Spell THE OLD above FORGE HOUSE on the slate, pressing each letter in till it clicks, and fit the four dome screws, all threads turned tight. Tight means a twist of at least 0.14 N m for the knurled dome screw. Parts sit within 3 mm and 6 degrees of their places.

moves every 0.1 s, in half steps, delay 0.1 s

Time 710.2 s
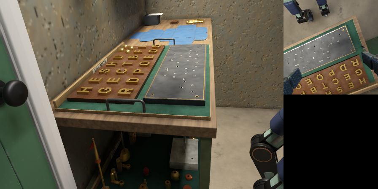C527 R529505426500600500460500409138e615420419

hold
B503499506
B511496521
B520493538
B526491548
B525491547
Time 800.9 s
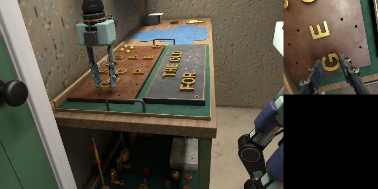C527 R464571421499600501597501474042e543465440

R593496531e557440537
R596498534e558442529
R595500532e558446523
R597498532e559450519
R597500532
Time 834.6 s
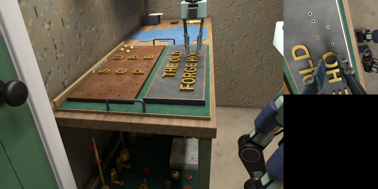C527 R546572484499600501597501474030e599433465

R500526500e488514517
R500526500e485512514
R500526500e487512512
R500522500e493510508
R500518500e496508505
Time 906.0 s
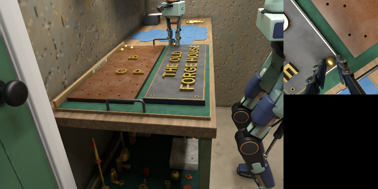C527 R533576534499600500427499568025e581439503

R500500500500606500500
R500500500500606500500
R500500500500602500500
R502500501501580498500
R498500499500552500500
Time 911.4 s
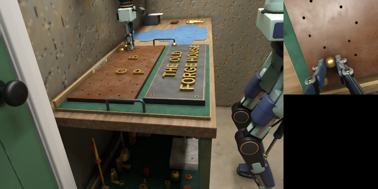C527 R479577541500600500474500403025e558475520

R500498500
R500490500
R500480500500496500500
R507464498500474500500
R518454496500452500500
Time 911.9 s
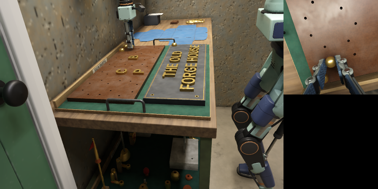C527 R479574541500600500478500402025e558474520

R550464492500444500500
R578480485500442500500
R593492482499442497500
R598496482499440497500e562432518
R598502482499442497500
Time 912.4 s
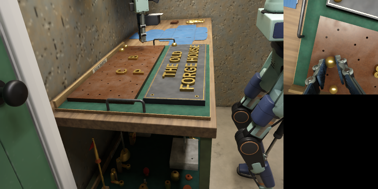C527 R494568538499600501526501403025e570455522

R602502481499440497500
R600500481499442497500
R598502482501442498500
R600502483501440498500
R598500482499442497500
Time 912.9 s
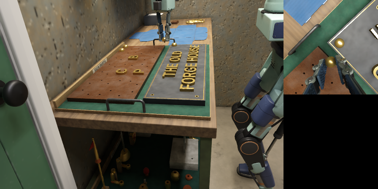C527 R524568533499600501577501437025e587440525

R598500482499442497500
R600502483498440499500
R600502483498442499500
R595500483501444498500
R585502484501440498500
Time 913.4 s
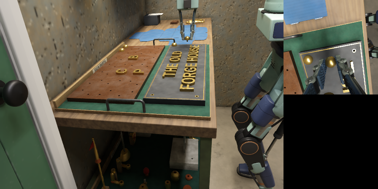C527 R551569528499600500599501486025e604430524

R568504488500442500500
R547510493498450499500
R527512495499460497500
R512510496501476498500
hold
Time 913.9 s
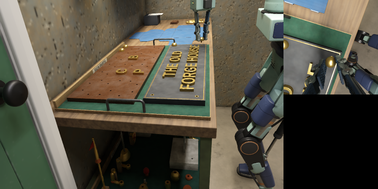C527 R565571526499600500595501532025e613427523

R500500500500500500500
hold
hold
hold
R500508500
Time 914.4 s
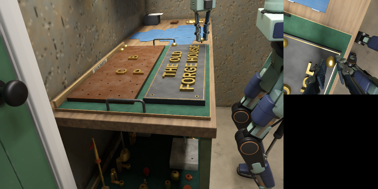C527 R565571526499600500594501533025e612427523

R500514500
R500516500
R500514500
R500512500
R500510500498504499500
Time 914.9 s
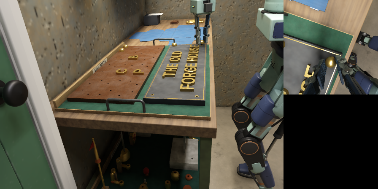C527 R565575526499600500595501533025e609429525

R500506500498522499500
R500502500500546500500
R500502500500574500500
R500502500500600500500
R500502500500612500500
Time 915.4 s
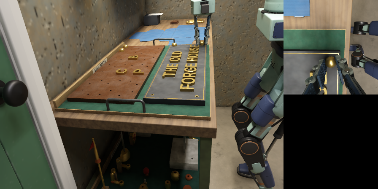C527 R565575526499600500600500491025e607429523

R500502500500612500500
R500502500500612500500
R500502500500612500500
R500502500500612500500
R500502500498608499500
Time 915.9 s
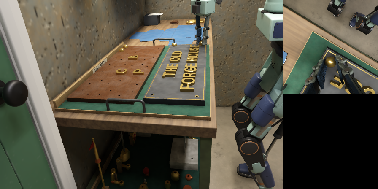C527 R565575526499600500543501409025e605428516

R500502500498588499500
R500502500500560500500
R500502500500532500500
R500502500498512499500
hold
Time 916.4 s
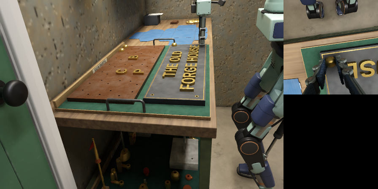C527 R565575526499600500485500401025e603427511

hold
R501502498500500500510
R501502498500500500506
hold
hold
R500500500498498499500
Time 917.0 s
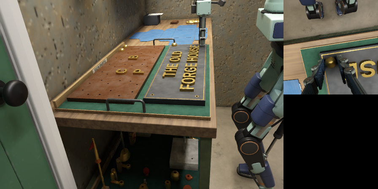C527 R565576526499600500485500401031e603428511

R500498500498480499500
R499496502500454500500
R499498502502424501500
R500500500500402500500
R501500498500392500500
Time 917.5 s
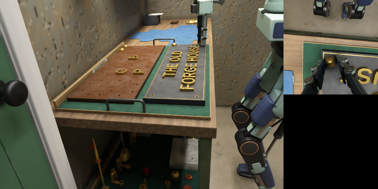C527 R565575526499600500509500400031e604427514

R500500500500390500500
R500500500500390500500
R500502500499390502500
R500502500499390502500
R500500500500392500500
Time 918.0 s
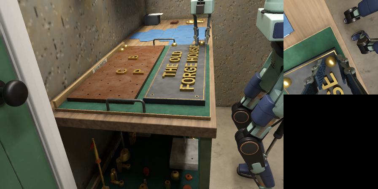C527 R565575526499600500593500464031e606428520

R500500500500414500500
R500500500500444500485
R500500500500490500500
R500500500500536500500
R500500500500574500500
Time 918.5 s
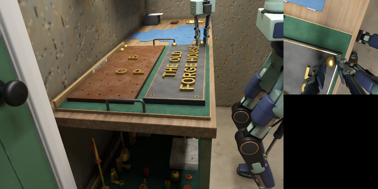C527 R565575526500600500597500526026e608429525

R500500500500600500500
R500500500500610500500
R500500500500610500500
R500500500500610500500
R500500500500610500500
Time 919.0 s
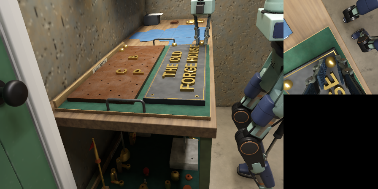C527 R565575526499600500581500442025e606428519

R500500500500610500500
R500500500500606500500
R500500500500584500500
R500500500500556500510
R500500500500510500506
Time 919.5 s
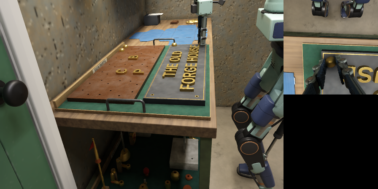C527 R565575526499600500504500400025e603427512

R500500500500466500500
R500500500500426500500
R500500500500400500500
R500500500500390500500
R500500500500390500500
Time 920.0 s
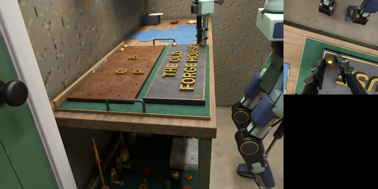C527 R565575526499600500527500404031e604428515

R500500500500390500500
R500500500500390500500
R500500500499390502500
R500500500499396502500
R500500500500416500500
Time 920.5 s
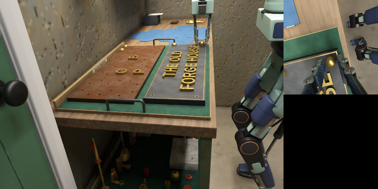C527 R565575526499600500599500485031e607428522

R501500498500444500485
R501502498500490500500
R500502500500536500500
R500502500500574500500
R500502500500600500500
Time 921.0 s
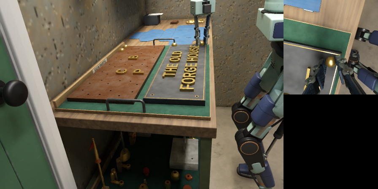C527 R565575526500600500599500517026e608429525

R500502500500612500500
R500502500500616500500
R500500500501614498500
R500500500501612498500
R502500501500612500500
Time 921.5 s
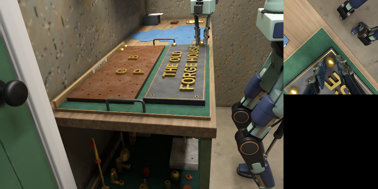C527 R565575526499600500568501427025e605428517

R502500501498606499500
R502500501498588499500
R500500500498558499510
R500500500498510499506
R501500498500464500500
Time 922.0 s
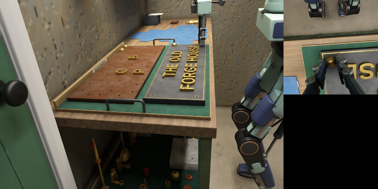C527 R565575526499600500493500400025e603427512

R500500500500426500500
R500500500500400500500
R500500500500392500500
R500500500500390500500
R500500500500388500500
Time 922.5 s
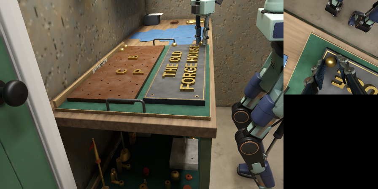C527 R565575526499600500555500416031e605428516

R500500500500392500500
R500502500500392500500
R500502500499392502500
R500500500499414502500
R500500500500444500485
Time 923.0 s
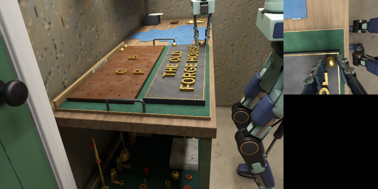C527 R565576526500600500600500495031e607429524

R501500498500490500500
R500500500500536500500
R500500500500574500500
R500500500500600500500
R500500500500612500500
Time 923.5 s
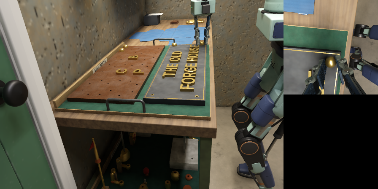C527 R565576526499600500600501501025e607429523

R500500500498612499500
R500500500498612499500
R500500500501610498500
R500500500501608498500
R500500500498606499500
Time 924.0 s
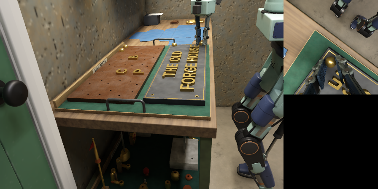C527 R565576526499600500551501414025e604428516

R500498500498588499500
R500498500498560499500
R500498500498532499500
hold
hold
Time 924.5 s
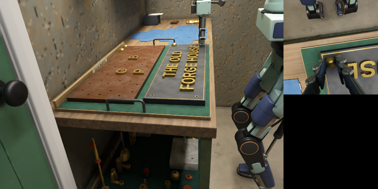C527 R565576526499600500484500401025e602428511

hold
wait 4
R501496498500500500510
R501496498500500500506
hold
hold
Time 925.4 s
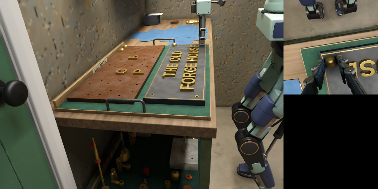C527 R565575526499600501484500401031e603427511

R499502502498488499500
R500502500498468499500
R500502500500440500500
R500500500500410500500
R500500500500396500500
